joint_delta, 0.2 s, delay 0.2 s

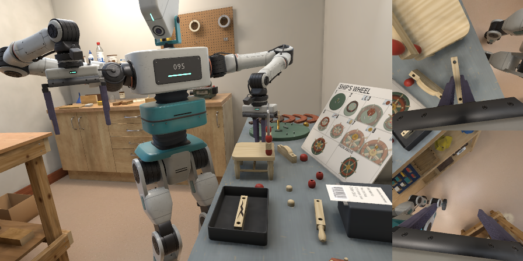R joints 27 105 -6 127 -65 99 -146, 285 -389 246, 0 0 -100, 0 -100 0, 128. L joints 100 65 -117 133 -99 74 5, 321 251 45, 1 0 -100, -90 -44 0, 17. Torso joints 365. Base. Camera 1090 -437 392, -86 44 -25, 48 87 -9

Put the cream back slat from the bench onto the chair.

R498499505498501504501500 L658502578497701618476483 T498 B500500500
